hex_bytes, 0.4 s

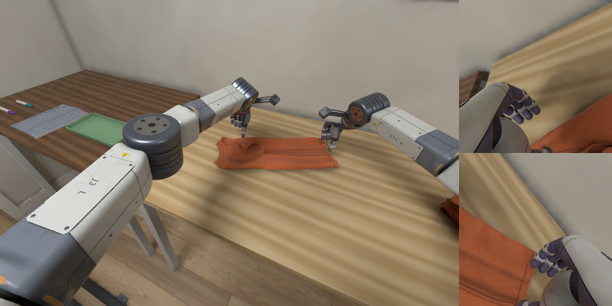R 365 459 585, 0 100 0, 8 0 100, 49, tips 15 15 125, 21 79 125, 4 79 126, -12 79 122, -28 81 110. L 54 451 658, -1 100 0, -1 0 -100, 49, tips 15 -15 124, 21 -79 125, 4 -79 125, -12 -80 122, -27 -81 109. Base. Camera 512, 0 66 75, 100 0 0

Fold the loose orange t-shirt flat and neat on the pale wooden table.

82A7EF7507F97FF7E25EA7FE7C18008018438007FF8448007FF83F80080583C8007D58607508008008005D97FE83F8008017BF8007FF7BE8007FF7BF8007FE7BF801800800800
